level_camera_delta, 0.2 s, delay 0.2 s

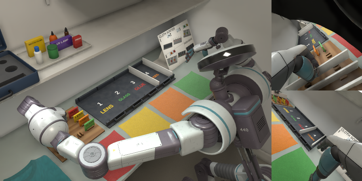R 458 956 1512, 1 100 0, -93 0 36, 119, tips 21 -14 152, 30 130 154, 6 130 155. L -396 1051 957, 0 100 0, -67 0 -75, 0, tips 21 -48 152, 29 -68 154, 7 -69 154. Base. Camera 1131, 1 63 78, 100 -2 0

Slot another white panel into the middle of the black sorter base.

R501500500t500500500 L518450521500500500501t503476490i501516493m500508496 B500500500
